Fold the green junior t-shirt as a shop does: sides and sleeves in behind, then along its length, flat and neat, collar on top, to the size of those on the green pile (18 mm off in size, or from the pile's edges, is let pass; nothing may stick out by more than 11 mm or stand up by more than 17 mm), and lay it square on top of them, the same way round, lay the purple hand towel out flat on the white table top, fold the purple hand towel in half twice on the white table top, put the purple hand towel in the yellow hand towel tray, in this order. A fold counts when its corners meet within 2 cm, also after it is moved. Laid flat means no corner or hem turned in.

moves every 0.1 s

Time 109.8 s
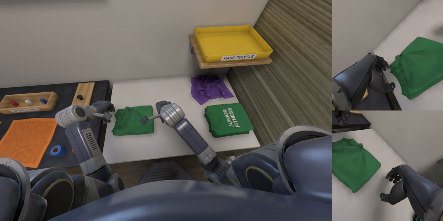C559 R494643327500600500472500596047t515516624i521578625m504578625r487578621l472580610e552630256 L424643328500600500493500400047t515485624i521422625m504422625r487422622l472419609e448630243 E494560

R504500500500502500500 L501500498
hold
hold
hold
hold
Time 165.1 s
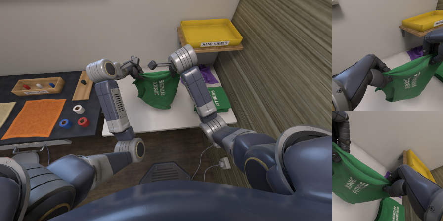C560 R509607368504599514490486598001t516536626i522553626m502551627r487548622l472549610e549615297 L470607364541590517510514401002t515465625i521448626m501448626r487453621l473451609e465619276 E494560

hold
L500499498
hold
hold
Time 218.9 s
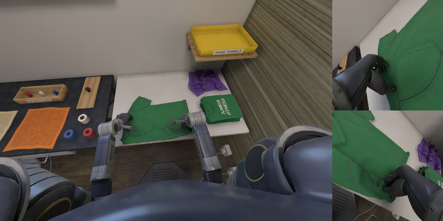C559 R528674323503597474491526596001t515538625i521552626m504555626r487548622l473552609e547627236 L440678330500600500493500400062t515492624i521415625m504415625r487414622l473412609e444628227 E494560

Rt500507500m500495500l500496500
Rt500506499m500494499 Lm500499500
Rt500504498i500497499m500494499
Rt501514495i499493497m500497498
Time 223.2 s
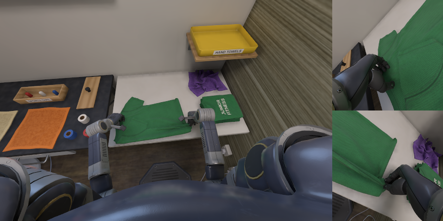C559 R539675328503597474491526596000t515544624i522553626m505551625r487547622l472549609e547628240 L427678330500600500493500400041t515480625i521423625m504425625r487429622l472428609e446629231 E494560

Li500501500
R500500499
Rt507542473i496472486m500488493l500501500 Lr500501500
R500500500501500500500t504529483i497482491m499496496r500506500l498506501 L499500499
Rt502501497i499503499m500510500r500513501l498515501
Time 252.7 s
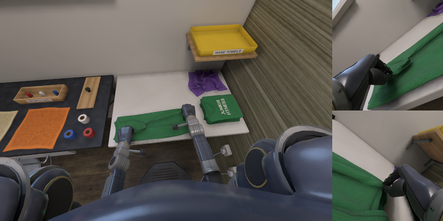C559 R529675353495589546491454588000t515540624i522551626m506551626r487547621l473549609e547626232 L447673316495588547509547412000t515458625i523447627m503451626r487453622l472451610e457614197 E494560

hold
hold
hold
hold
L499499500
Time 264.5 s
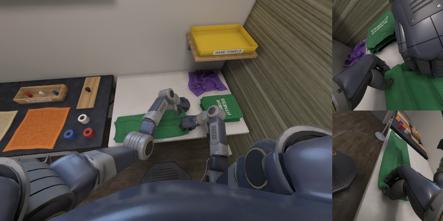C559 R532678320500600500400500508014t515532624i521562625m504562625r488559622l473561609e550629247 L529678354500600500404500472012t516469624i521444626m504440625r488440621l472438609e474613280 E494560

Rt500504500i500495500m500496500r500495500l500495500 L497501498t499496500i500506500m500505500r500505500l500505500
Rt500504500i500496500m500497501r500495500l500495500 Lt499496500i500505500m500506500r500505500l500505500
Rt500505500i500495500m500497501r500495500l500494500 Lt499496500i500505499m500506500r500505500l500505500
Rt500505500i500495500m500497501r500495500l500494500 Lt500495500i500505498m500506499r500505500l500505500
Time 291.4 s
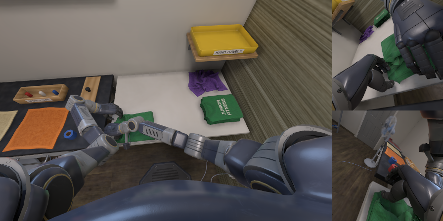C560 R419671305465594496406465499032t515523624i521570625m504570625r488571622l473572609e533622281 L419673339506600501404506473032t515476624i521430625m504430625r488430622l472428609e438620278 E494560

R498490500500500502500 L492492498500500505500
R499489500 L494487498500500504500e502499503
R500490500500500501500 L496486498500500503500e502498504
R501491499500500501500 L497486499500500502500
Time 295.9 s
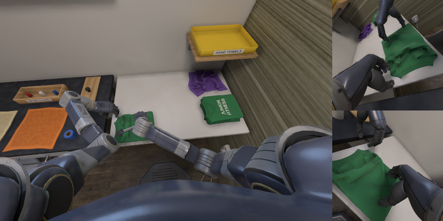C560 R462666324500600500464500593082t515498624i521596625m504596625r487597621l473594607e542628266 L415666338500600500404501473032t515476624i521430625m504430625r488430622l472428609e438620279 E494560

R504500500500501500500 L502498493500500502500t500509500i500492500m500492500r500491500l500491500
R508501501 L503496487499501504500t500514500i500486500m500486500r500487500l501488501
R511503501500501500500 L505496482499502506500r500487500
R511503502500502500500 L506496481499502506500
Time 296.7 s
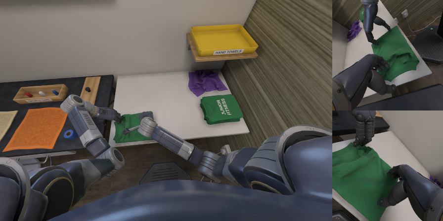C559 R469670326500600499469501595082t515498624i521596625m504596625r487597621l473594607e545629263 L418664325483598499404483477059t515490624i521416625m504416625r488415622l473414609e444626266 E494560

R504509500 L508500485499502507500
R502509500 L509501488499501505500
R501509499 L510505491499501503500
R501509499 L511509493
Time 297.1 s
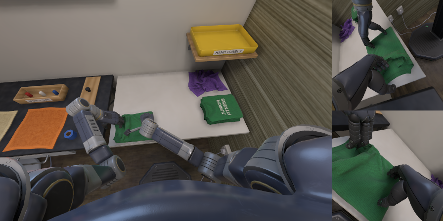C559 R469674326500600499470501595082t515498624i521596625m504596625r487597621l473594607e546629262 L422666320476597497405476480059t515490624i521416625m504416625r488415622l473414609e446628259 E494560

R501509499 L511510495500500500500
R501508499 L510510497
R501504499 L510509498
L511508499
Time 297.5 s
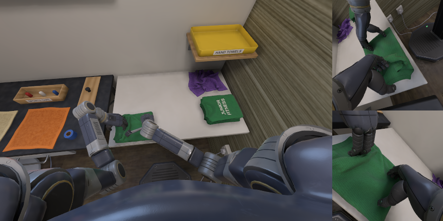C559 R469677326500600500469500595083t515498624i521596625m504595625r487597621l473594607e546629262 L426670319476597497405476479059t515490624i521416625m504416625r488415622l473413609e447629254 E494560

Rm500501500 L510508500
R501501499500500500500 L509507501
L509505500
L507504500
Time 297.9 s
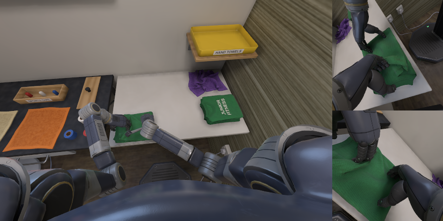C559 R469677326500600500469500595083t515498624i521596625m504596625r487597621l473594607e546629262 L430673320476597498405476480059t515490624i521416625m504416625r488415622l473413609e448629252 E494560

hold
L500501499
hold
Rt501500500m501501500
L500500499
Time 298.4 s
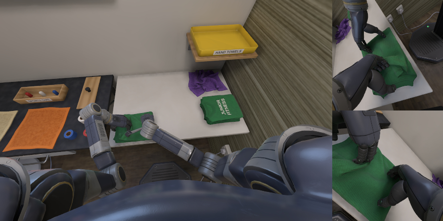C559 R469677326500600500469500595083t515498624i521596625m504596625r488597621l473594607e546629262 L430674320476597498405476480059t515490624i521416625m504416625r488415622l473414609e448629252 E494560

hold
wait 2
L501494499
L501489499
L504488499
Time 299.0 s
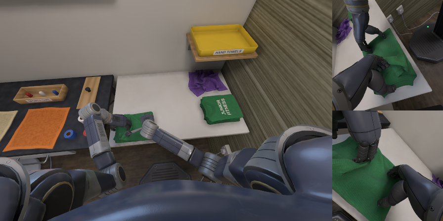C559 R469677326500600500469500595083t515497624i521596625m505596625r488597621l473594607e546629262 L430672319476597498405476480059t515490624i521416625m504416625r488415622l473413609e448629252 E494560

Rm499500500 L506490499
Ri500499501 L509495500
L510500501
L508505500
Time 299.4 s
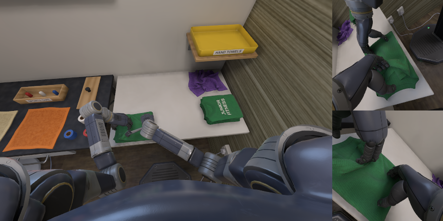C559 R469677326500600500469500595083t515497624i521596626m504596625r488597621l473594607e546629262 L433670320476597498405476479059t515490624i521416625m504416625r488415622l473414609e448629252 E494560

Rt500500501 L505507499
L502506500
L500504500
Rt500504500m500499500r500495500l500499501 L497502499
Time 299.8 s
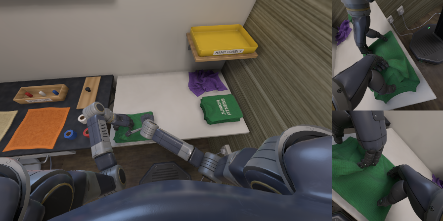C559 R469677326500600500469500595083t515498625i521595626m504596625r488597621l473594607e546629262 L434672320476597497405476480059t515490624i521416625m504416625r488415622l473413609e448629251 E494560

Rt500513501i500496501m500496500 L494500499
Rt501523500i500491501m500494500 L493500498
Rt501523500i500489501m500493500 L492500498
Rt501512499i500493500r500498500l500499501 L491499498
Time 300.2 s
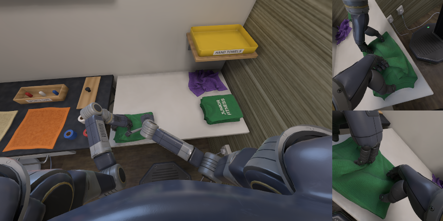C559 R469677327500600500469500595059t515516626i521590627m504591625r488592621l473593608e546629262 L431673319476597498405476479059t515490624i521416625m504416625r488415622l473413609e448629251 E494560

Rt500502499i500494499m500495500r500493500l500494502 L491499499
Rt500501498i500491498m500491499r500487500l500487501 L492500498
Rt500499499i500494499m500492500 L493500498
Ri500495499m500494500r500491500l500493499 L495498499
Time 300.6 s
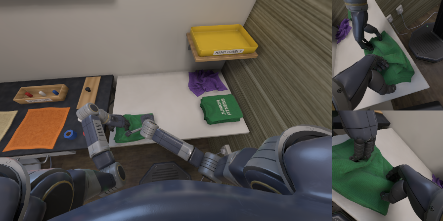C559 R469677326500600500469500595048t516519624i521582625m504582625r488581621l473581610e546629262 L427673319476597498405476480059t515490624i521416625m504416625r488415622l473413609e448629253 E494560

Ri500497500m500496500r500494500l500496499 L496496499
Rt499499500m500497500l500497500 L497491500
Rr500497500l500497500 L496486501
Ri500498500m500498500r500498500 L490482505
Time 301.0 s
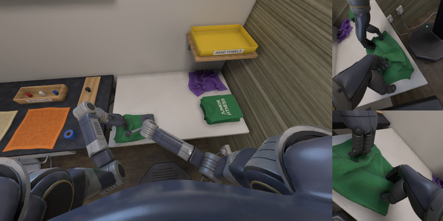C559 R469677326500600500469500595047t515518624i521581625m504578625r488575622l473577609e546629262 L425669319476597498405476479059t515490624i521416625m504416625r488415622l473413609e447629255 E494560

Rr500498500 L484481509
Rl500499500 L480484513
L480489515
Rr500499500l500499500 L488494509
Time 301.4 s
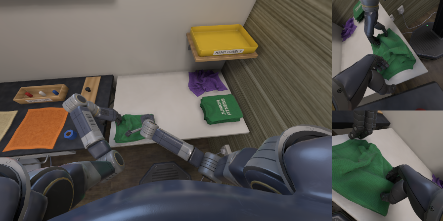C559 R469677326500600500469500595046t515517624i521580625m504577625r488574622l473575609e546629262 L417663325476597498405476479059t515490624i521416625m504416625r488415622l473413609e444626265 E494560

L497497502
L501499499
hold
hold
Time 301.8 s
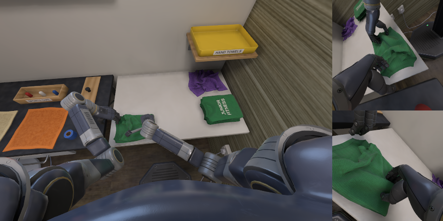C559 R469677326500600500469500595046t515517624i521580625m504577625r488573622l473575609e546629262 L416662326476597498405476479059t515490624i521416625m504416625r488415622l473413609e444626266 E494560

hold
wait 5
L504500499
Rt500497501i500502501m500502501r500503501l500503501 L508501499
Rt500488501i500509501m500511501r500513501l499512500 L510502499
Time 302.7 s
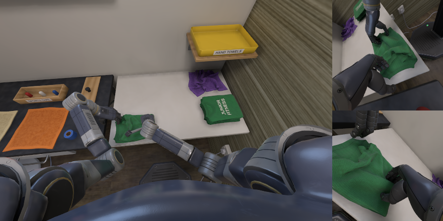C559 R469677326500600500469500595049t515516625i521581626m504578625r488575622l472577610e546629262 L418663325476597498405476480059t515490624i521416625m504416625r488415622l473413609e444626265 E494560

Rt500481500i500516500m500519500r500522500l500521497 L510503498
Rt500482499i500516499m500518499r500521499l501517497 L511504498
Rt500485499i500513499m500514499 L512505499
Rt500490499i500508499m501509500l500504498 L512505499
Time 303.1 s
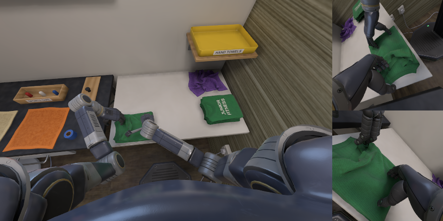C559 R469677326500600500469500595089t515495624i521599625m504599625r488598622l473595607e546629262 L423665325476597497405476480059t515490624i521416625m504416625r488415622l473413609e446627262 E494560

Rt500493499i500505499m501506500 L512506499
Rt500499500i500502500m500501500r500498500l499502499 L513507499
Rt500510502i500495501m500496500r500495500l499499500 L513508499
Rt501520502i500489502m500492500 L511509499
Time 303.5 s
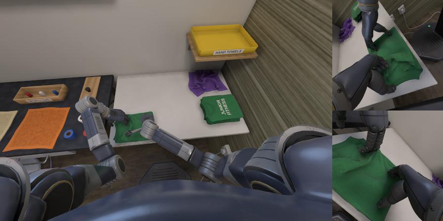C559 R469677326500600500469500595088t515496625i521599626m504599625r488595622l473593608e546629262 L428668325476597498405476480059t515490624i521416625m504416625r488415622l473413609e447628259 E494560

Rt501529501i500484502m500490500 L509510499
Rt501524500 L506509499
Rt500511499i500492500m500495500r500497500l499501500 L503508499
Rt500501499i500495499m500495500r500493500l500497501 L502508500
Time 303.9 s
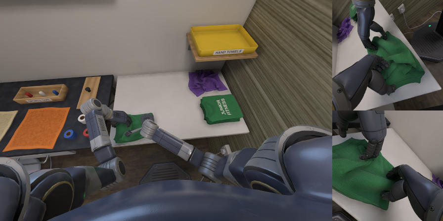C559 R469677326500600500469500595054t515519625i521588627m504590625r488592622l473591609e546629262 L430673325476597497405476479059t515490624i521416625m504416625r488415622l473413609e447628257 E494560

Rt500502498i500490498m500489500r499485500l500489501 L501507499
Rt500499499i500492499m500492500 L501504499
Rm500494500r500491500l500492499
Rt500499500i500496500m500496500r500494500l500495499
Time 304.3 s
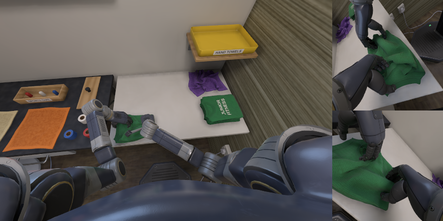C559 R469677326500600500469500595047t516518624i521581625m504580625r487578622l473579609e546629262 L430674325476597498405476479059t515490624i521416625m504416625r488415622l473413609e447628257 E494560

Rt500499500i500497500
Rr500496500l500497500
Rm500498500r500497500
Rr500497500l500498500
hold
Ri500498500
hold
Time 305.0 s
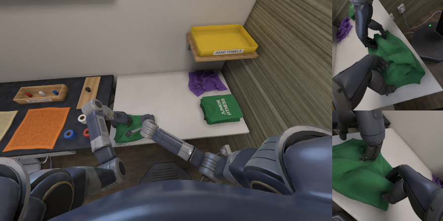C559 R469677326500600500469500595045t516518624i520579626m504577625r487573622l473574609e546629262 L430674325476597498405476479059t515490624i521416625m504416625r488415622l473413609e447628257 E494560

R501502499t499491501i500506501m500508501r500509502l500506500 L500501499
Rt499478501i501519501m500521502r500523502l499522497
Rt500472499i500523500m500527501r500530500l499526495 L499501499
Rt500476497i500519498m500524499r500524497l500519495 L498501499
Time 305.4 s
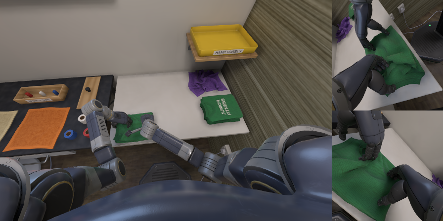C559 R469677327500600500469500595089t515495625i521598626m504600627r487598624l472598606e546629262 L430675325476597498405476479060t515490624i521416625m504416625r488415622l473413609e447628257 E494560

R501503499t501484495i500516495m500516497r500519496 L496500499
Rt500490496i501511496m500511497r500508498l500504498 L495500498
Ri501508497r500502500l500503498 L494500498i501501500
Rt500497499m500504499r500497501 L493500498
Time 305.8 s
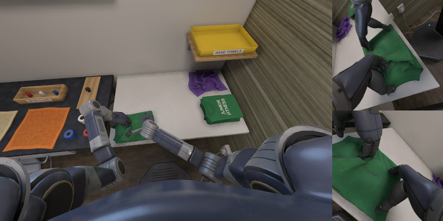C559 R469677326500600500469500595096t515483621i521610622m504612624r487609621l472603603e546629262 L427675324476597498405476479060t515490624i521416625m504416625r488415622l473413609e447628257 E494560

Rt500499500i500503499m500501500 L493500498
Rt500501500i500499500m500499500 L494500498
Rt500503501i500496501m500498500r500498500 L494500498
Rt501505502i500495502m500498501 L493499498
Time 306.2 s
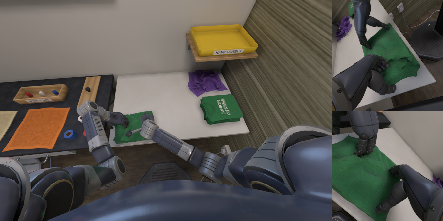C559 R469677326500600500469500595096t515484621i521610622m504610624r488607621l473602604e546629262 L425675324476597498405476480060t515491624i522416625m504416625r488415622l473413609e447628258 E494560

Rt501506502i500495502m500497501 L494499498i499501500
Rt501507502 L495500498
Rt500507502i500496502m500497501r500499501 L496500498i499500500
Rt500506502m500497501r500500501 L496499499
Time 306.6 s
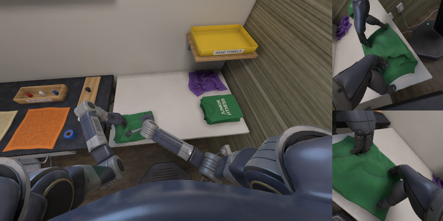C559 R469677326500600500469500595096t516490623i521607624m504608625r488606622l473602604e546629262 L422675323476597498405476480059t515491624i521417625m504416625r488415622l473413609e446628258 E494560

Ri500497501r500501500 L497497499
Rt500504501m499497501 L498494498e503499504
L498489498
Rt500502500i500498500 L497484500
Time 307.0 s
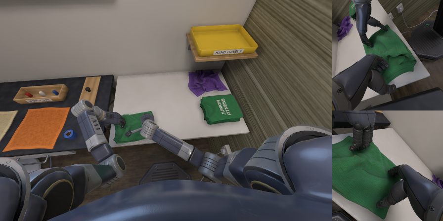C559 R469677326500600500469500595096t516493624i521605624m504607625r488607622l473602604e546629262 L421671323476597498405476480059t515491624i521417625m504416625r488415622l473413609e447628260 E494560

L493480501
Rt500500499i500497500m500498500 L490477503
Rt500499499i500497501 L488480506
Ri500495501 L488485507
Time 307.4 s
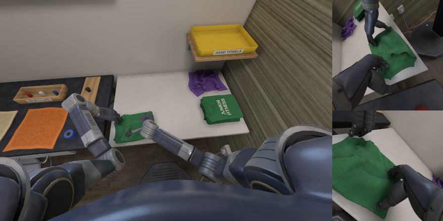C559 R469677326500600500469500595096t515492623i521603624m504606625r488607622l473602603e546629262 L416663325476597498405476479059t515491624i521417625m504416625r488415622l473413609e445626265 E494560

Ri500494502 L493492504
Ri500493502
Ri500493502
Ri500493502
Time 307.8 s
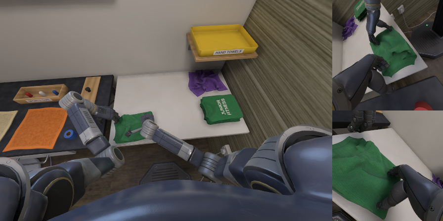C559 R469677326500600500469500595095t515491623i521599626m504605625r488607622l473602603e546629262 L415662326476597497405476479059t515491624i521417625m504416625r488415622l473413609e444625268 E494560

Ri500494501
Ri500494501
Rm500501500
hold
Rm500502500
hold
Ri500495501m500502500
Rm500502500
hold
Rm500502500
hold
Rm500502500
hold
Ri500496501m500502499
hold
Rm500503499
hold
Ri500497500
hold
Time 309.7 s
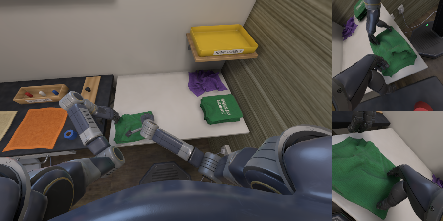C559 R469677327500600500470500595095t516492623i521596627m504608625r488607621l472603603e546629262 L415662326476597498405476479059t515491624i521417625m504416625r488415622l473413609e444625267 E494560

Ri500498500m499500500
Rt501500500
Ri500497501m500499501
hold
hold
Rm500499500
Rt500501500
Rm500498500
Ri500498500
hold
Ri500499500
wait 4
Rt500503501i500496501m500496500r500498500l499500500 L504500495
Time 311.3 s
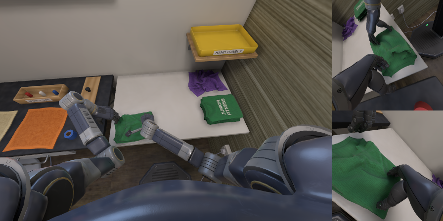C559 R469677326500600500469500595094t516492623i521596626m504607625r488607621l472603603e546629262 L415662326476597498405476479059t515491624i521417625m504416625r488415622l473413609e444625267 E494560

Rt500501501i500497501m500497500r500499500l500501499 L508500491
L510500488
Rl500502499 L511500487
Ri500498500 L513501486
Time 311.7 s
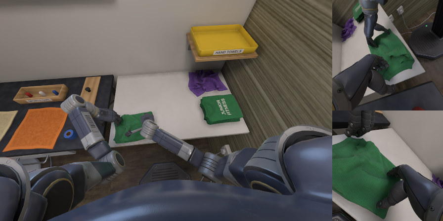C559 R469677327500600500469499595093t516493624i521596627m504605625r488606622l473601604e546629262 L418662321476597498405476479059t515491624i521417625m504416625r488415622l473413609e446627262 E494560

Ri500499500 L514502486
Rt499500499m500499501 L515504486
L515504487
Ri500499500 L515505488
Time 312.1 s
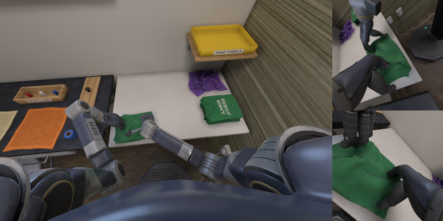C559 R469677327500600500469500595093t515493623i521596627m504605626r488606622l472604603e546629262 L425664316476597498405476479059t515491624i521417625m504416625r488415622l473413609e448629254 E494560

Rm500499500 L515507489
Ri500499500 L514511491
Rt501500500m501500500 L512514493
L508515495
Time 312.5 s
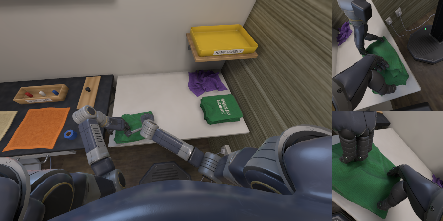C559 R469677327500600500469500595093t515492623i521596626m504605625r488606622l472604603e546629262 L430668312476597497405476479059t515491624i521417625m504416625r488415622l473413609e449630246 E494560

L504514497
L501513499
L500511499
Ri500498500 L499507499
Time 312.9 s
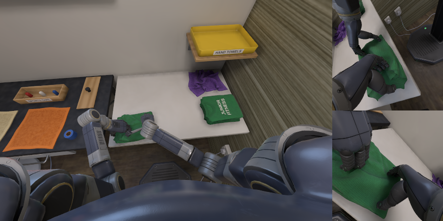C559 R469677327500600500469500595094t516492623i521596626m504606625r488606621l472604603e546629262 L431674311476597498405476480059t515491624i520417625m504416625r488415622l473413609e449630244 E494560

Ri500497501 L497503498i501499500
L494501498
Rm500499500 L493501497
L493501497
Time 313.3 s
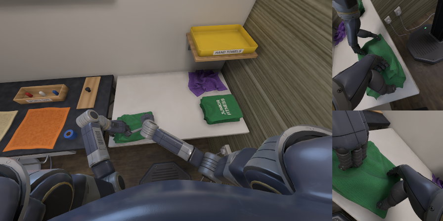C559 R469677327500600500469500595093t516492623i521596627m504606625r488606621l472604603e546629262 L429675311477597498405477479060t515491624i521415625m504416625r488415622l473413609e449630244 E494560

Rm499500500 L492501497i500501500
Ri500498500 L492501497
L493501497i500502500
Ri500499500 L494500498
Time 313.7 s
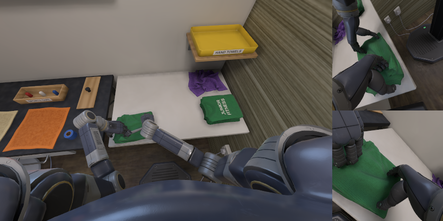C559 R469677327500600500469499595093t516492623i521596626m504606625r488606621l472604603e546629262 L426675310477597498405477479060t515491624i521415625m504416625r488415622l473413609e449630245 E494560

L495500498
L496498498m500501500
R501501499t499500500 L496495498
R501498499 L496489499i500502501
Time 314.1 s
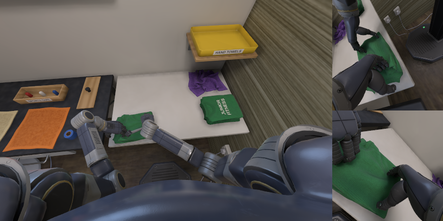C559 R469677327500600500469500595094t516492623i521596626m504606625r488606621l472604603e546629262 L424674310476597498405476479059t515491624i521416625m504416625r488415622l473413609e449630246 E494560

R501495499 L496483501
R501490499t499500501 L492478506
R501485499t500497501 L487476511i500499499
R500483499i500505499 L484480518i500499499
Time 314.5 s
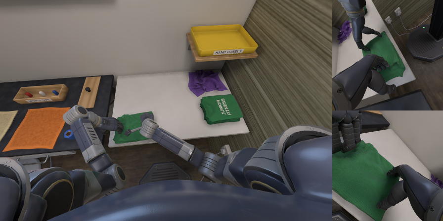C559 R469673326500600500469500595094t515491623i521595627m504606625r488606621l472604603e546629262 L420665312476597498405476479059t515491624i521417626m504416625r488415622l473413609e448629252 E494560

R500485500t500497500i500509498 L484485522
R500491500i500509498 L490491514
L498497504
R501499498
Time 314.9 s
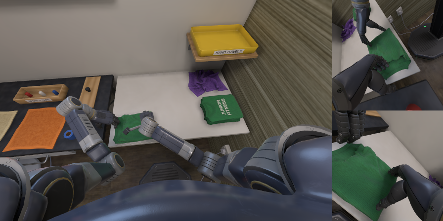C560 R469669326500600500470500595096t515488623i521605625m504606625r488606621l472604603e546629262 L416661318476597497405476479059t515491624i521416625m504416625r488415622l473413609e446627261 E494560

Ri500501500
hold
hold
hold
